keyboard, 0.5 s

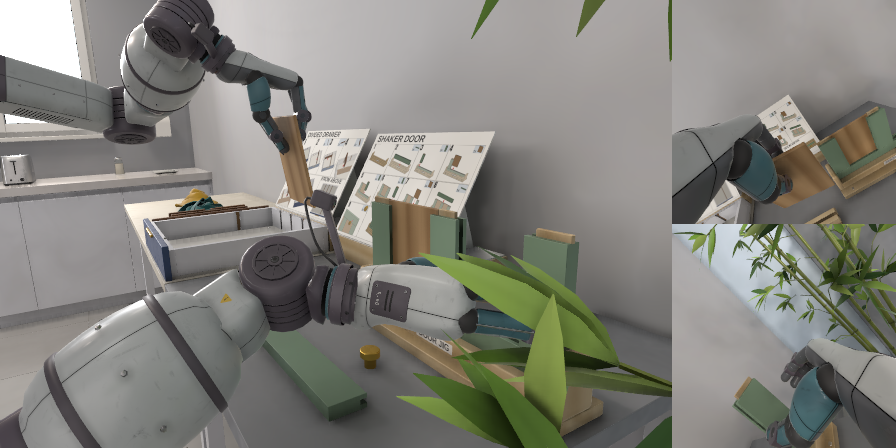R 183 182 456, 90 20 39, 41 -6 -91, 69, tips 22 13 153, 30 103 155, 6 103 155. L -83 17 802, 19 98 10, -85 22 -47, 1, tips 21 -46 153, 30 -66 154, 6 -69 154. Base. Camera 342, -1 21 98, 100 4 0

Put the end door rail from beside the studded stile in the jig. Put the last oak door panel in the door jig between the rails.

R> a44 r11 s10 k28 e11 j16 L> d108 r23 s94 k2 q1 j4 x1
